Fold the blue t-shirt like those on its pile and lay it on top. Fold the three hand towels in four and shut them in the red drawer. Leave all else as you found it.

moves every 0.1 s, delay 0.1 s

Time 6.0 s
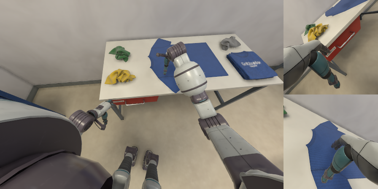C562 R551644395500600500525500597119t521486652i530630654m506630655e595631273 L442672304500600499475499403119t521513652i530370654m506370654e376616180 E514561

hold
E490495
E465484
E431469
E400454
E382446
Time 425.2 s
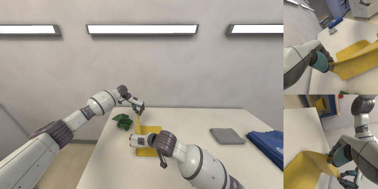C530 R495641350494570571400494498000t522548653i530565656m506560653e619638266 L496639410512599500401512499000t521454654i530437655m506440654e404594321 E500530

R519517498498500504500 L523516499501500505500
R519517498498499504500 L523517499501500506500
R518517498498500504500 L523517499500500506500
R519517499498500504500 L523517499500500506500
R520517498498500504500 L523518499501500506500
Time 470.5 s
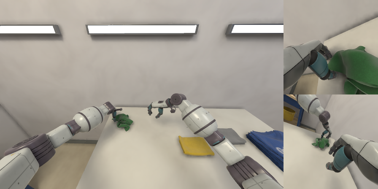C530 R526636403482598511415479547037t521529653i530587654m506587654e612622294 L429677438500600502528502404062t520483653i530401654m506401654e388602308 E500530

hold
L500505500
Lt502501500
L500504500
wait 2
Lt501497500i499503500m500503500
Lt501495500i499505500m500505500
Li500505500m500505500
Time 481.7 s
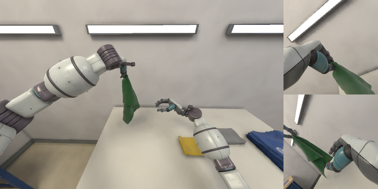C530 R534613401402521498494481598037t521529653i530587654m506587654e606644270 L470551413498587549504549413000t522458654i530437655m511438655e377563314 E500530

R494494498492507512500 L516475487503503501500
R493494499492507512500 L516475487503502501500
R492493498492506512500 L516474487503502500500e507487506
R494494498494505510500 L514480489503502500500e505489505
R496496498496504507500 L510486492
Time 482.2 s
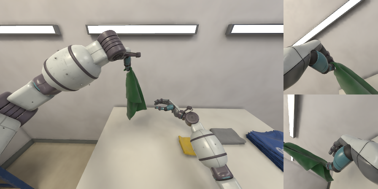C530 R530609400400500507507496600037t521529653i530587654m506587654e602649264 L479537407500585553499553415000t522458654i530437655m511438656e381557318 E500530

R497498499497502504500 L505493496501501500500
hold
hold
hold
hold
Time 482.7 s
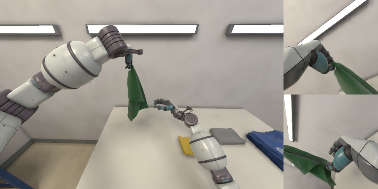C530 R529607400401495510510500599037t521529653i530587654m506587654e601650262 L481534405501584555498555416000t522458654i530437655m511438656e382555319 E500530

hold
Lm496514492
hold
hold
hold
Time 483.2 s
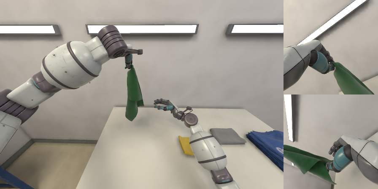C530 R529607400401495510510500599037t521529653i530587654m506587654e600650262 L481534405501584555499555416000t521458654i530437655m505439655e382555319 E500530

hold
hold
hold
hold
hold
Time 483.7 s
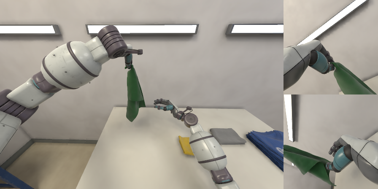C530 R529607400401495510510500599037t521529653i530587654m506587654e600650262 L481534405501584555498555416000t521458654i530437655m505439655e382555319 E500530

L500499500
R500499500
hold
hold
hold
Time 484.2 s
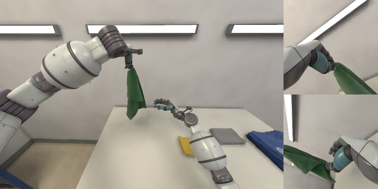C530 R529607400401495510510500599037t521529653i530587654m506587654e601650262 L481534405501584555498555416000t521458654i530437655m505439655e382555319 E500530

hold
hold
hold
hold
hold
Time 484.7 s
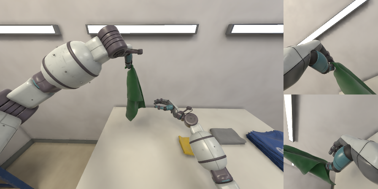C530 R529607400401495510510500599037t521529653i530587654m506587654e601650262 L481534405501584555498555416000t521458654i530437655m505439655e382555319 E500530

hold
hold
R500503502 L500497500
R500507504 L500493500
R501511505 L500489500
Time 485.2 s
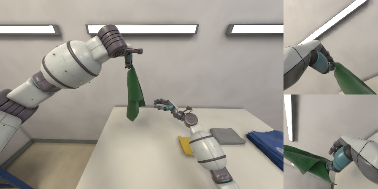C530 R529608400401495510510500599037t521529653i530587654m506587654e600650262 L481533405501584555498555416000t521458654i530437655m505439655e382555319 E500530

R501513506 L500487500
R502514507 L500486500
R502514507 L500486500
R502514507 L500486500
R501513507 L501486500
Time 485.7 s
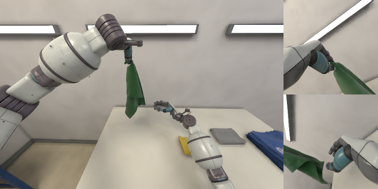C530 R530615404401495510510500600037t521529653i530587654m506587654e597651263 L481526405501584555498555416000t521458654i530437655m505439655e383551320 E500530

R501511506 L500488500e502490501
R501508504 L500491500
R501504502
hold
R500500500
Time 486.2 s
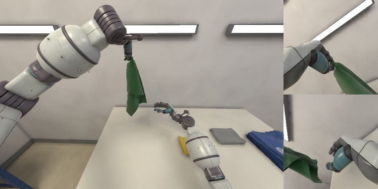C530 R531620406401495510510500599037t521529653i530587654m506587654e594652264 L481522405501584555499555416000t521458654i530437655m505439655e384548321 E500530

hold
hold
hold
hold
hold
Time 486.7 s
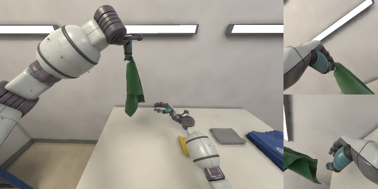C530 R530620406401495510510500599037t521529653i530587654m506587654e594652264 L481522405501584555498555416000t521458654i530437655m505439655e384548321 E500530

hold
hold
hold
hold
hold
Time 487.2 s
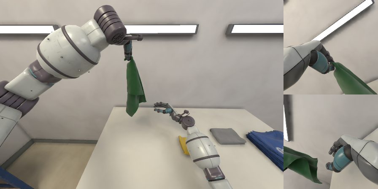C530 R530620406401495510510500599037t521529653i530587654m506587654e594652264 L481522405501584555498555416000t521458654i530437655m505439655e384548321 E500530

hold
hold
hold
hold
hold
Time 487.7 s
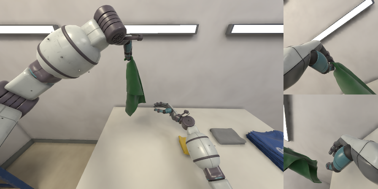C530 R530620406401495510510500599037t521529653i530587654m506587654e594652264 L481522405501584555498555416000t521458654i530437655m505439655e384548321 E500530

hold
hold
hold
hold
hold
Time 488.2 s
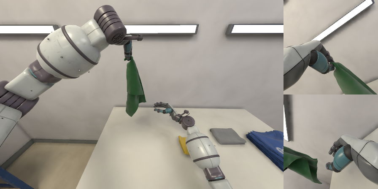C530 R530620406401495510510500599037t521529653i530587654m506587654e594652264 L481522405501584555498555416000t521458654i530437655m505439655e384548321 E500530

hold
hold
hold
hold
hold
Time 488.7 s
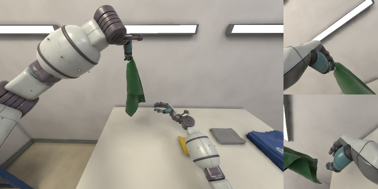C530 R530620406401495510510500599037t521529653i530587654m506587654e594652264 L481522405501584555498555416000t521458654i530437655m505439655e384548321 E500530

hold
hold
hold
hold
hold
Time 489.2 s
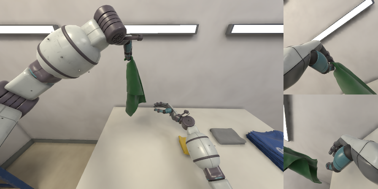C530 R530620406401495510510500599037t521529653i530587654m506587654e594652264 L481522405501584555498555416000t521458654i530437655m505439655e384548321 E500530

hold
hold
hold
hold
hold
hold
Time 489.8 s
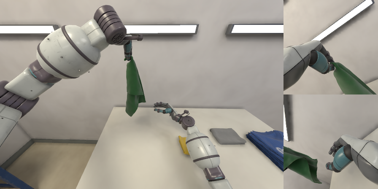C530 R530620406401495510510500599037t521529653i530587654m506587654e594652264 L481522405501584555498555416000t521458654i530437655m505439655e384548321 E500530

hold
hold
hold
hold
hold
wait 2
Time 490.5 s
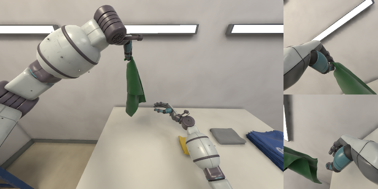C530 R530620406401495510510500599037t521529653i530587654m506587654e594652264 L481522405501584555498555416000t521458654i530437655m505439655e384548321 E500530

hold
hold
hold
hold
hold
R498494499500501500500t500503500i500498500m500497500
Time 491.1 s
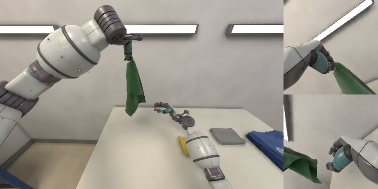C530 R530620406401495510510500599037t521529653i530587654m506587654e594652264 L481522405501584555498555416000t521458654i530437655m505439655e384548321 E500530

R495486498t501504499i500499500m500499500
R491479496500502498500t501512498i500495499m500497499
R489476496500503498500t500501500i500499500m500498500
R486477497500503498500t500502500i500499500
R484479498500503498500t500507498i500494499m500496499
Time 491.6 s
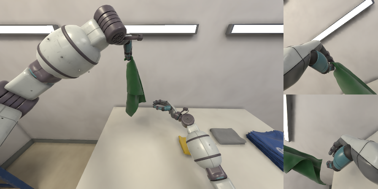C530 R527612405401497513513500599026t522537652i530583654m506584654e597651264 L481522405501584555498555416000t521458654i530437655m505439655e384548321 E500530

R483483499500503498500t500497500i500499500m500500501
R482488499500503498500m500501501
R481492500500502499500i500503501m500502501
R480495502t500497501
R477497504500501500500
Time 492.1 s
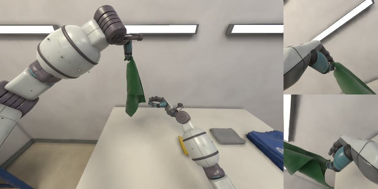C530 R518604405402500518518499598029t522534653i530583654m506583655e597650267 L481522405501584555498555416000t521458654i530437655m505439655e384548321 E500530

R475498505
R479499504
R485499503
R493500502
hold
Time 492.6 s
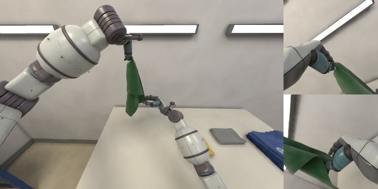C530 R507603407402500519519499598030t521532653i530583654m506583655e589651271 L481522405501584555499555416000t521457654i530437655m505439655e385548320 E500530

hold
hold
hold
Rt500503500i500498500m500496500
Rt500505500i500496500m500494500
Rt500505500i500496500m500494500
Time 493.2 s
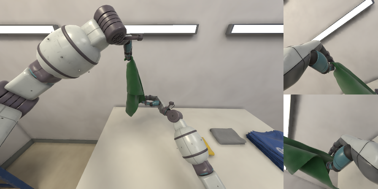C530 R506603407402500519519499598029t521533653i530583654m506583655e588651271 L481522405501584555498555416000t521457654i530437655m505439655e384548321 E500530

Rt500504500i500495500m500494499
Rt500504500i500495500m500494499
Rt500504500i500495500m500495500
Rt500504500i500495500m500496500
Rt500504500i500495500m500495500
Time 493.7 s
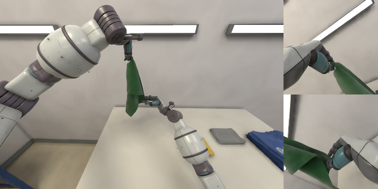C530 R506603407402500519519499598013t522540653i530575655m506573654e588651271 L481522405501584555498555416000t521457654i530437655m505439655e384548321 E500530

Rt500504500i500495500m500495500
Rt499504500i500495500m500495500
Rt499504500i500495500m500495500
Rt500505500i500495500m500495500
Rt500505500i500494500m500495500
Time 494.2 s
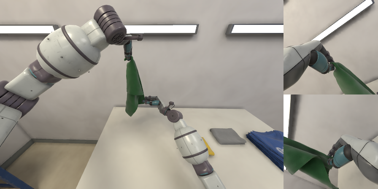C530 R506603407402500519519499598001t521546653i530568655m506566655e588651271 L481522405501584555498555416000t521457654i530437655m505439655e384548321 E500530

Rt500506500i500493499
Rt501506498i500495498m500498499
Rt502522492i499485494m501492496
Rt504536486i499477490m501488494
Rt505543481i499474488m501486493
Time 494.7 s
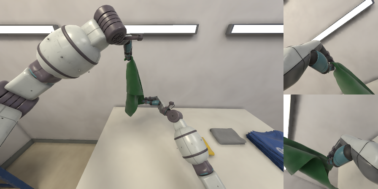C530 R506603407402500519519499598000t521545655i530563655m506562655e588651271 L481522405501584555498555416000t521457654i530437655m505439655e384548321 E500530

hold
Ri500473487
hold
hold
hold
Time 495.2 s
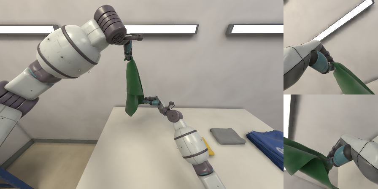C530 R506603407402500519519499598000t521547654i530564655m505561655e588651271 L481522405501584555498555416000t521457654i530437655m505439655e384548321 E500530

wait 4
R504500499500500497500 L497504500499500499500
R510500499500500493500 L493509500
R516500499501501489500 L489515500498500499500
R520499498502501486500 L487520499
R521499498502501485500 L486523499497501500500
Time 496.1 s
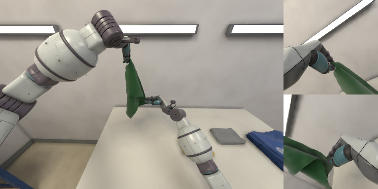C530 R511603407403511520520496598000t521547654i530564655m505561655e593649271 L477527405502585553499553415000t521457654i530437655m505439655e382550319 E500530

R521499498501501485500 L487523499497501499500
R519498498501500485500 L487523500497500499500e486510489
R519497498502500485500 L487525500497500499500e486510489
R518496498502501485500 L489525500497501499500e487511489
R517497497501501484500 L490526499497501499500
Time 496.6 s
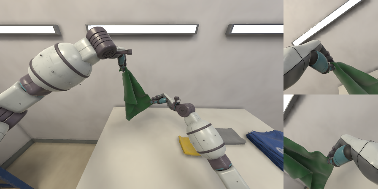C530 R523604406410537523519487597000t521548654i530564655m505561655e606642273 L470540405503587549499549413000t521458654i530437655m505439655e374557313 E500530

R516493498502501484500 L490525499498500499500
R516494498502501485500 L490526500498500499500
R515496498501501485500 L491528500497501499500
R514494498501500485500 L491527500497501499500
R513494497501500485500 L492528500497500500500e490509489
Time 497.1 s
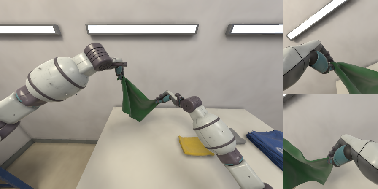C530 R532602404425560526517479596000t521548654i530564655m505561655e616634276 L465554404506589545499545411000t521458654i530437655m505440655e369565307 E500530

R514493498502501484500 L493529499497500500500
R512493498502501484500 L493528499498500499500
R511493497501501485500 L494531499497501499500
R510493497501501485500 L495530500497501499500
R510492498502501485500 L496530500497500499500
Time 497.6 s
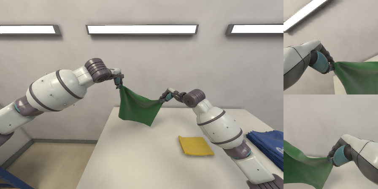C530 R539600403445578529512472595000t521548654i530564655m505561655e623625280 L462570404507591540499540408000t521458654i530437655m505440655e365571302 E500530

R508492498501501485500 L497531500498500499500e495510492
R507492498501501484500 L498531500498501499500e495509492
R507490498501501484500 L498532499497501499500e496511492
R506491498501501485500 L498531499497500499500e498511493
R504493498501500488500 L499525499498500499500
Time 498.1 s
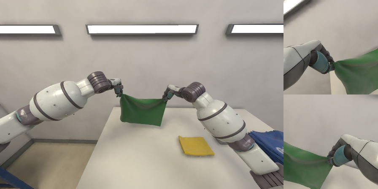C530 R545595402470589533505467594000t521548654i530564655m505561655e627616285 L460587404509593535499536407000t521458654i530437655m505440654e362577298 E500530

R503495499501500491500 L500518500
R502498499 L500510500499500500500
L500503500
R500499500
hold
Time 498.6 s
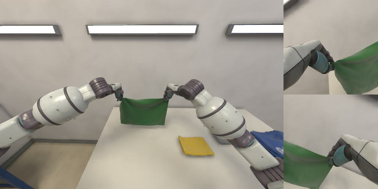C530 R546594402480592534502465594000t521548654i530564655m505561655e628612288 L460594404509594534499534406000t521458654i530437655m505440654e362581296 E500530

hold
hold
hold
hold
hold
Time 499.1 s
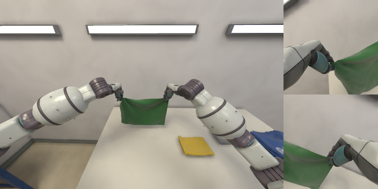C530 R546594402479592534502465594000t521548654i530564655m505561655e628612288 L460594404509594534499534406000t521458654i530437655m505440654e362581296 E500530

hold
hold
hold
hold
hold
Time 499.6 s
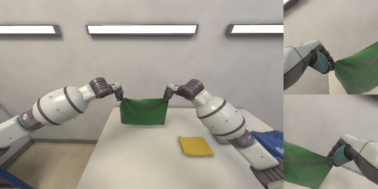C530 R546594402479592534502465594000t521548654i530564655m505561655e628612288 L460594404509594534499534406000t521458654i530437655m505440654e362581296 E500530

hold
hold
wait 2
L500500500500499502500
R500500500500500499500 L500501500500498505500
R501499500 L501501500500497509500
